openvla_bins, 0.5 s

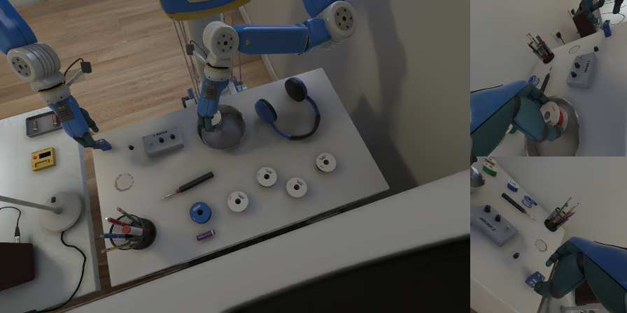R -392 -55 705, 2 34 94, 31 89 -33, 23, tips 15 20 125, 15 74 126, 6 43 74. L -70 -110 726, 2 35 94, 25 -91 33, 33, tips 16 -20 124, 21 -70 125, 4 -67 124. Base. Camera 708, -2 -35 -94

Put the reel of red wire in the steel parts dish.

128 128 128 128 128 128 61 128 128 128 128 128 128 128 128 128 128 132 139 128 128 128 49 128 128 128 128 128 128 128 128 128 128 128 128
